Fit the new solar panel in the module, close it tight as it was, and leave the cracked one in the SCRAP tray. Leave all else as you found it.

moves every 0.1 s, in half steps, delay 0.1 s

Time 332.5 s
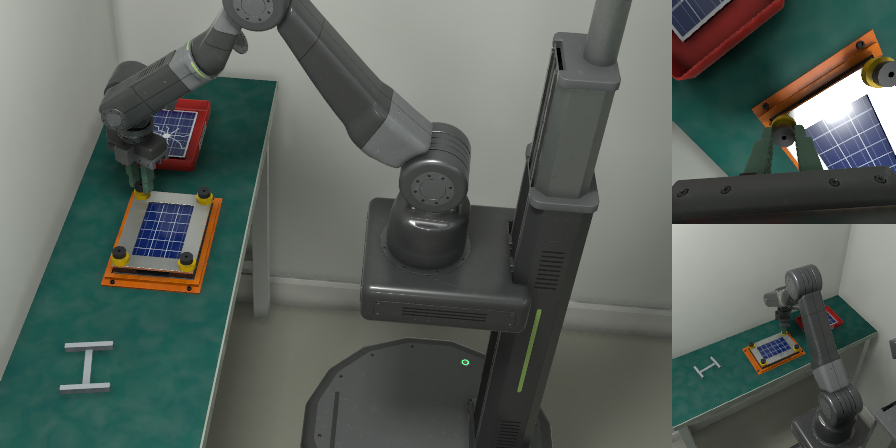C543 R423834634500600500577500437023e483709609

R500500498500580500500
R500500498500544500500
R502500500500518500500
R502498500
hold
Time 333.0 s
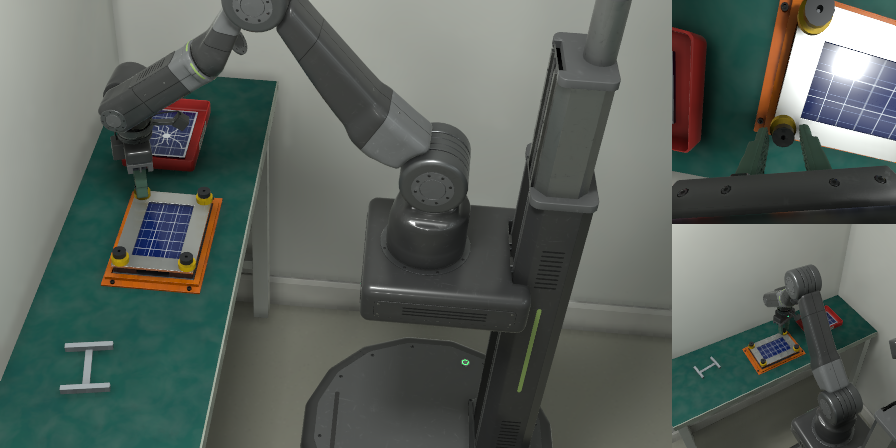C543 R423835634500600500525500403034e483709609

hold
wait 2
R502498500500452500500
R502498500500402500500
R502498500500382502500
R502498500500382502500
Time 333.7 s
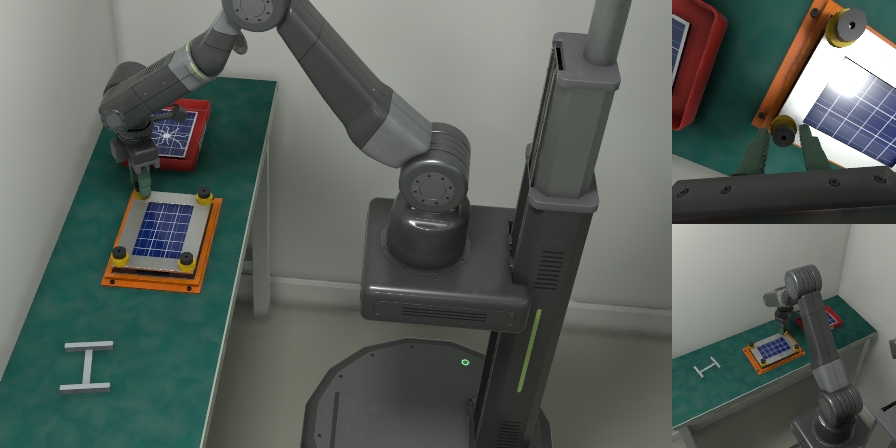C543 R423834634500600500558500418034e483709609

R502500500500382500500
R502500498500382500500
R502498498500382500500
R502498500500382500500
R500498500500382500500
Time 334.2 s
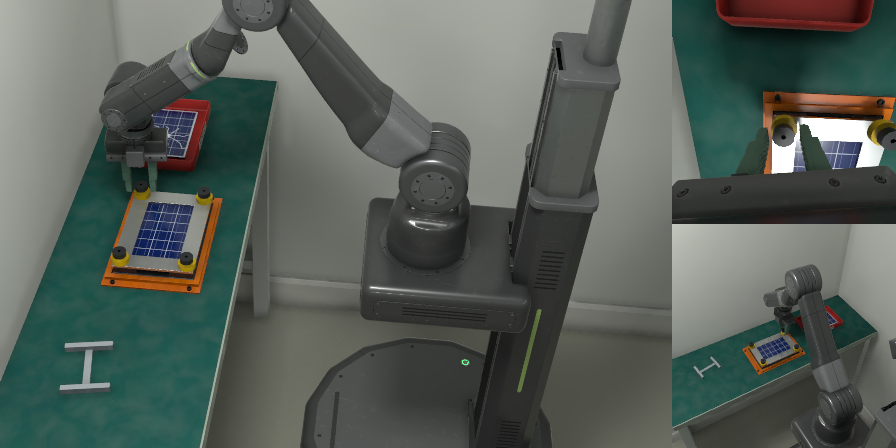C543 R423834634500600499599500517034e483709609

R500500500500380500500
R502498500500380500500
R502498500500382500500
R502498500500382502500
R502500500500382500500
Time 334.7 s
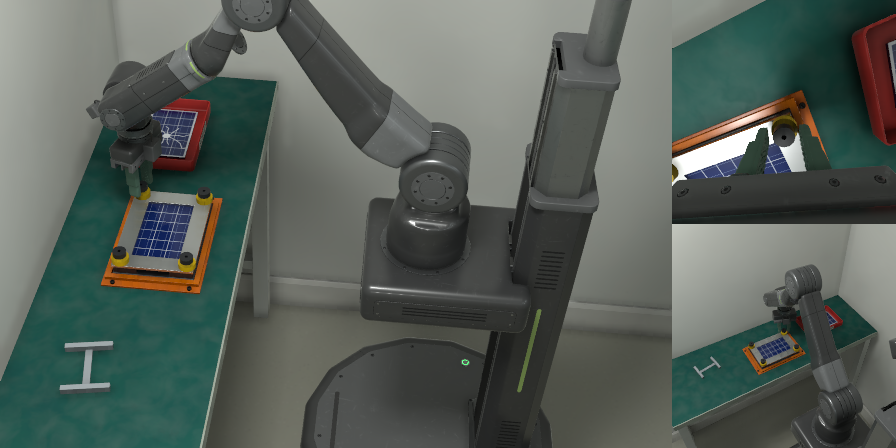C543 R423834634501600499527500596034e483709609

R502498500502382500500
R502498498500382500500
R502498498500382500500
R502500500500382500500
R502500500500382500500
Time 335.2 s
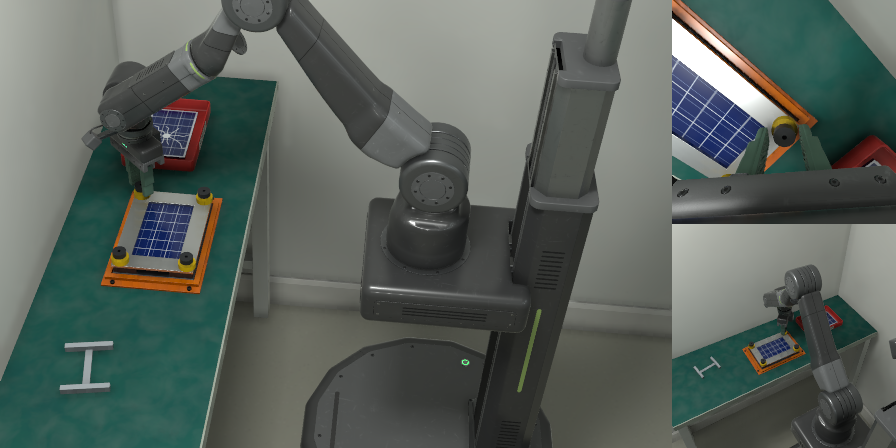C543 R423834634501600500425501566034e483709609

R502498500500382500500
R502498500500382502500
R500498500500382502500
R500498500500382500500
R502498500500388500483
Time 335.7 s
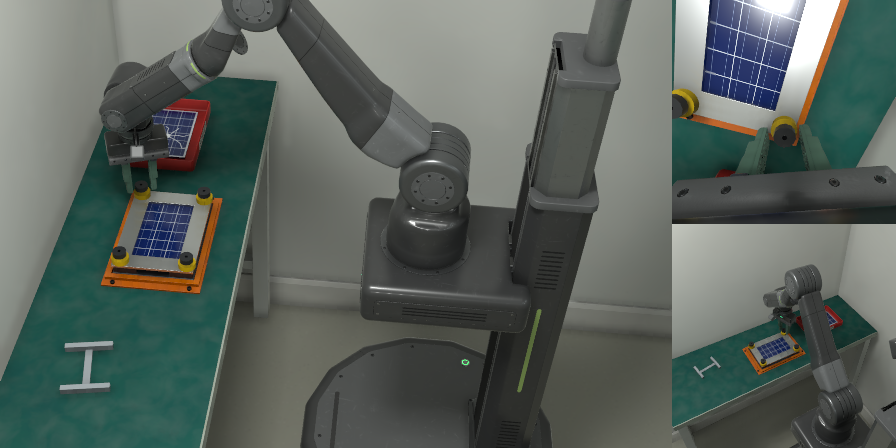C543 R423835634500600500408500461034e483709609

R502498500500420500500
R502498500500456500500
R502500498500480500500
hold
hold
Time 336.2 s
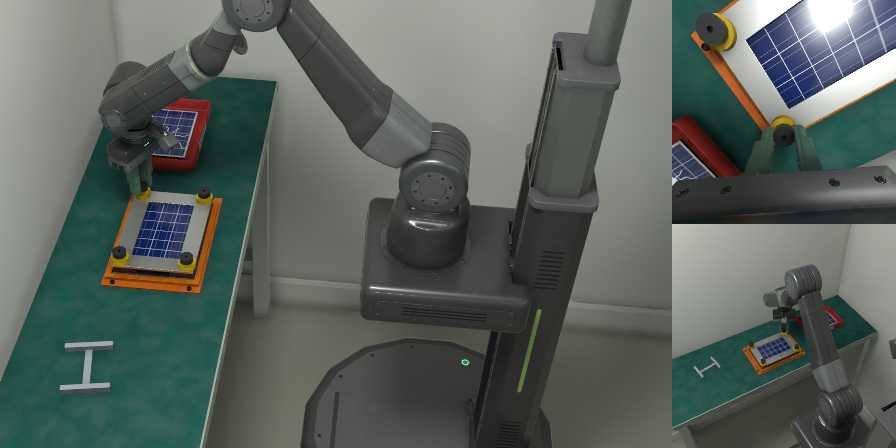C543 R423834634500600500449500414023e483709609

hold
hold
R502500500500550500500
R502500500500600500500
R502500500500618500500
R502500500500618500500
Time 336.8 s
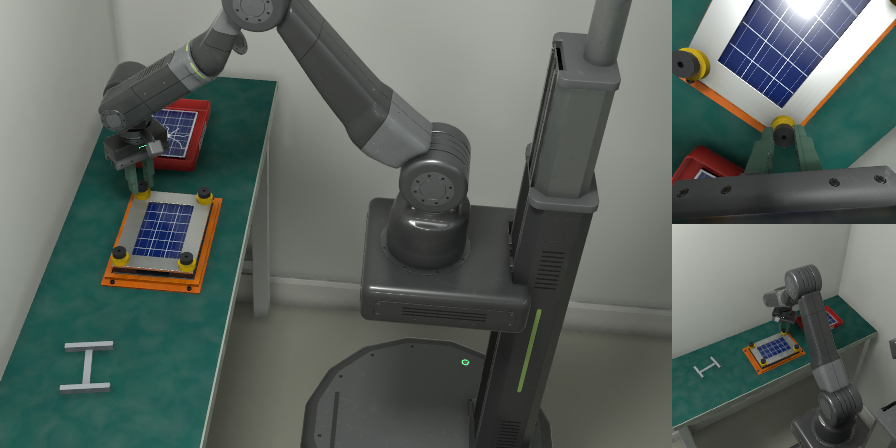C543 R423834634500600500415500447022e483709609

R502500500500618500500
R502500500500618500500
R502500498500620500500
R502500498500620500500
R502500498500618500500
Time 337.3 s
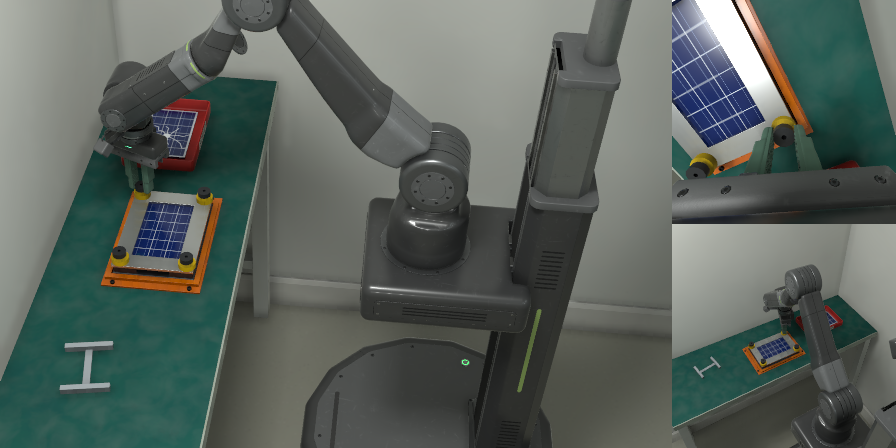C543 R423834634500600500416500554022e483709609

R502500500500618500500
R502500500500618500500
R502500500500618500500
R502500500500618500500
R502500500500618500500
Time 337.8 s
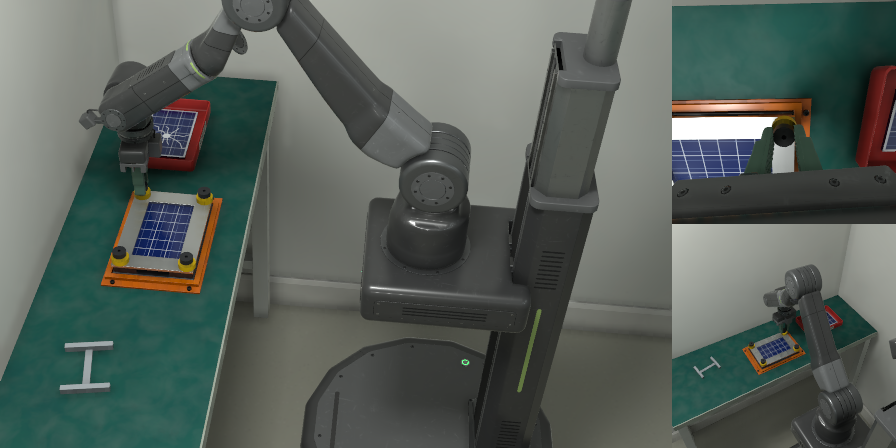C543 R423834634500600500512500599022e483709609

R500500500500618500500
R500500500500618500500
R500500500500620500500
R500500500500620500500
R502500500500618500500
